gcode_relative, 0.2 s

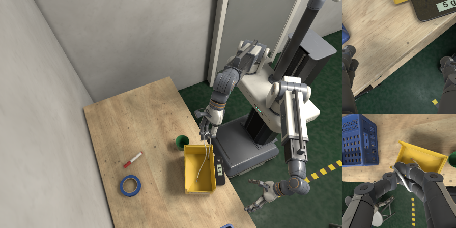R 611 271 412, 39 31 -87, 0 -94 -33, 0, tips 0 0 143, 12 1 146, -12 4 145. L 466 509 94, 55 -27 -79, -63 -75 -19, 126, tips 0 76 145, 12 -74 147, -12 -74 146. Camera 872 612 1261, -17 -51 -85, -92 40 -5

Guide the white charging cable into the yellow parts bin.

T1 G91 G1 X1.7 Y3.1 Z-17.7 A-3.8 B-1.5 C7.4 S0.0
